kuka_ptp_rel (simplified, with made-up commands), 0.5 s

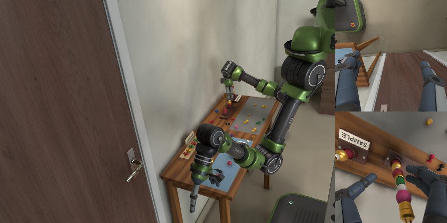R joints -1 20 94 -33 -90 -129, 608 -275 897, -1 0 -100, -54 84 0, 60, tips 0 -39 137, 12 38 139, -12 38 138. L joints 60 22 118 -14 -102 -165, 303 661 1036, 0 0 -100, 13 99 0, 126, tips 0 75 145, 12 -74 147, -12 -74 147. Torso joints 615. Base. Camera -116 1335 1880, 52 -68 -51, -83 -53 -15

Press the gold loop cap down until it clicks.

R: PTP_REL {A1 -0.47, A2 0.89, A3 2.93, A4 -0.27, A5 -3.42, A6 -1.73}
R: GRIP(36.4)
R: SET_thumb({thumb_x 0.0, thumb_y 12.1, thumb_z -7.7})
R: SET_index({index_x 0.0, index_y -12.4, index_z -7.4})
R: SET_middle({middle_x 0.0, middle_y -12.6, middle_z -7.4})
